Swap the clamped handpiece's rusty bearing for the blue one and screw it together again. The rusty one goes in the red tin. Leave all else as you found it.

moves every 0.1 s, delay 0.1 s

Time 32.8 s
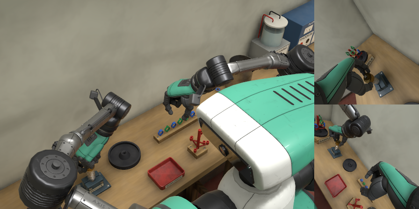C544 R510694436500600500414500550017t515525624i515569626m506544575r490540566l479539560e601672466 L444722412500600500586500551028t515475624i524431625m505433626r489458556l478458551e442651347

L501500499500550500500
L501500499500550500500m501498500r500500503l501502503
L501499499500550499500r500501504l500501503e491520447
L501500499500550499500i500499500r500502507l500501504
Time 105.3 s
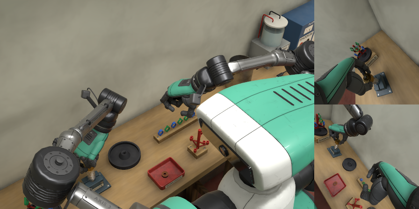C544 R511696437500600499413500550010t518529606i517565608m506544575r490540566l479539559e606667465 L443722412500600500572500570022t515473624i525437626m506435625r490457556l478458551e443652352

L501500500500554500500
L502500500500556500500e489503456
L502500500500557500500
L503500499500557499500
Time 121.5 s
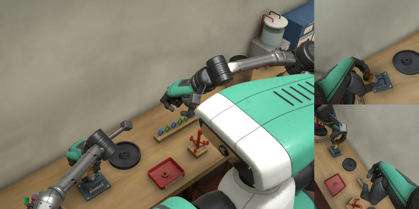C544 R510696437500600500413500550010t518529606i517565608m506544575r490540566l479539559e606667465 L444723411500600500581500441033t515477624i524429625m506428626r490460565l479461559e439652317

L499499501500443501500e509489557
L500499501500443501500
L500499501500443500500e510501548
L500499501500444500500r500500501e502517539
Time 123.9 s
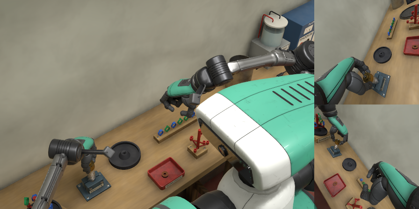C544 R510696437500600499413501550010t518529606i517565608m506544575r490540566l479539559e606667465 L443723412499600499489499401022t514472624i523434625m506434625r490459557l479460552e437669304

L501500499500551499500
L500500499500555499500
L500499499499556499500t503479494i498511497r500499499
L500499500499556499500
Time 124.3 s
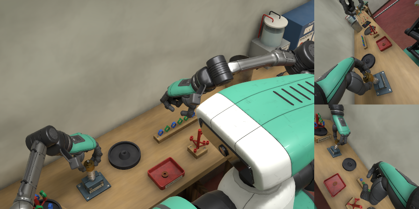C544 R510696437500600500413500550010t518529606i517565608m506544575r490540566l479539559e606667465 L443723412499600500425499434022t514472624i524435625m506434625r490458556l478459551e434667316

L500499500500557499500
L500499500500552499500
L500499499499531500500
L500499499
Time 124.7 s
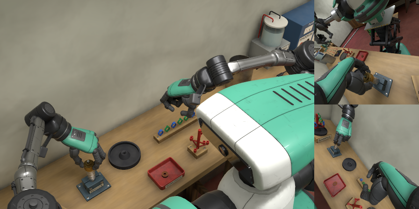C544 R510696437500600500413500550010t518529606i517565608m506544575r490540566l479539559e606667465 L443723412501600500400501508022t515472624i524435625m506435625r490457556l478459551e434665337

L500499499500501500500
hold
L500499499500500500500
Lt501485496i498508498m500508497
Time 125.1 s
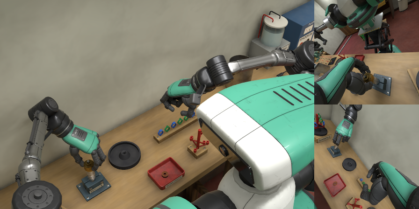C544 R510696437500600499413500550010t518529606i517565608m506544575r490540566l479539559e606667465 L443723412501600500402501518022t515472624i524435625m506435625r490457556l478459551e435665340

Lt500495499i500502499m500502499
Lt500501500i500499500m500499500
Lt500501500i500499500m500499500
L500500499500495500500t500502500i500498500m500498500
L500500499500477500500t500502500i500498500m500498500
L500500499500459500500t500504500i500496500m500496500e498494463
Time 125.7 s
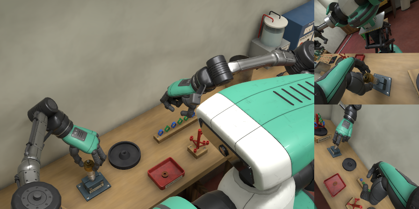C544 R510696437500600499413500550010t518529606i517565608m506544575r490540566l479539559e606667465 L443723412500600500401500511028t515475625i524432625m506432625r490457556l478459551e435665339

L501499498501450500500i500497500m500497500
L502499498501448500500t500502500m500499500
L502499499500448500500t501500500r500502504l500500503
L502499500500449500500t500499500r500501503l500501503
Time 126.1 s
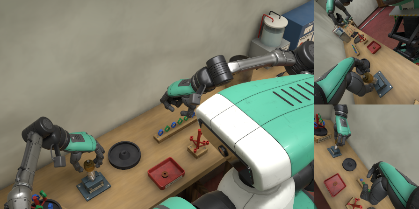C544 R510696437500600499413500550010t518529606i517565608m506544575r490540566l479539559e606668465 L443723411500600500418500443034t515478625i524429625m506429626r490457556l478459551e434664322

L502499500501451500500r500502507l501503504e507505462
L501499500501453500500l501502503
L501500500501455500500r500501504l501501503
L501500500500456500500i499500500r500500502e504498488
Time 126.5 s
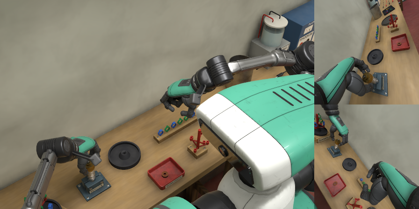C544 R510696437500600499413500550010t518529606i517565608m506544575r490540566l479539559e606668465 L443723411500600500475500403033t515478625i524429625m506429626r490460563l479461556e437665306

L501500500500457500500r500500502l500500502
L500499501500457500500m500500499
L500500500500456500500
L500500500500452501500
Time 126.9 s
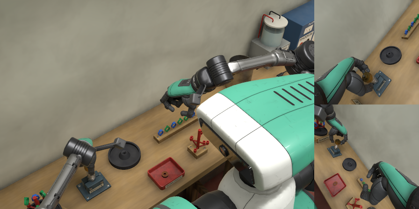C544 R510696437500600499413501550010t518529606i517565608m506544575r490540566l479539559e606667464 L444723411500600500537500407034t515477625i523429625m506428625r490460565l478461558e438662304

L499500500499449501500
L499499501499448500500m500502500
L499500501500448500500
L499500501500448501500e507486553
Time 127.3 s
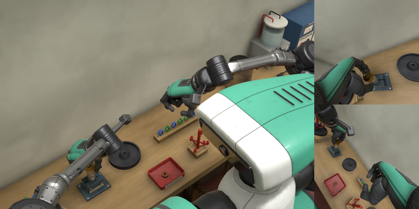C544 R510696437500600500413500550010t518529606i517565608m506544575r490540566l479539559e606667464 L444723412500600500590500456033t515478625i523429626m506429625r490460565l478461558e440649320

L500499501500453501500t500496500i500504500m500503500r500500501l500500501e501504546
L501500500499472500500t500495500i500505500m500505500
L500500500t500495500i500505500
Lt500495500i500500499m500499500
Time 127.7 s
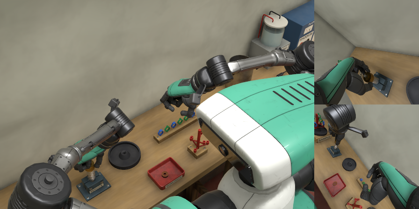C544 R510696437500600499413500550010t518529606i517565608m506544575r490540566l479539559e606667465 L444723412499600500600501508027t515474625i524432626m506432625r490460566l478461559e441647337

Lt501492498i500504499m500503499
Lt502480493i499511497m500509496r500500497l501499498
L500500500500505500500t503470488i498518495m499515494
L500500499500523500500t503469487i497518494m499515494r500500497l501499497
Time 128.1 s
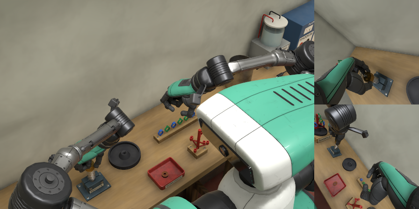C544 R511696437500600499413500550010t518529606i517565608m506544575r490540566l479539559e606667465 L444723412500600500600500507023t515471624i524433625m506434625r490460564l479461558e442647338

L501500499500541499500t503469487i497518494m500515494r500500497e489514456
L501499499500550499500r500500497l500500498
L502500499501553499500i498519494r500500497l500500498
L503500499501553500500r500500497l500500498
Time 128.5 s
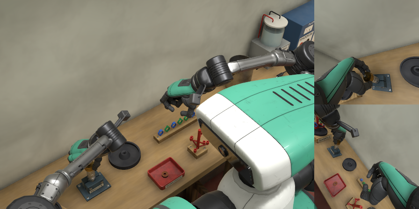C544 R510696437500600499413500550010t518529606i517565608m506544575r490540566l479539559e606668465 L443723412500600499587500450022t515471624i524433625m506434625r490460561l479460555e438652323

L503500500500552500500
L503499500500549499500r500499497l500499498
L503499500501546499500e500524479
L503499500501545499500t507470488m499517493l500499498
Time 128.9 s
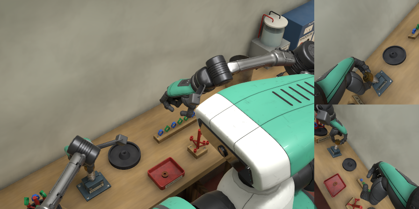C544 R510696437500600499413501550010t518529606i517565608m506544575r490540566l479539559e606668465 L443723411499600499531500405021t512470624i525434625m506433625r490459558l478459553e437663306

L502499499500544499500t509470487i496517494r499499499
L502499499500545499500
L502499500500546499500
L502499500500546499500t508469487r500498499
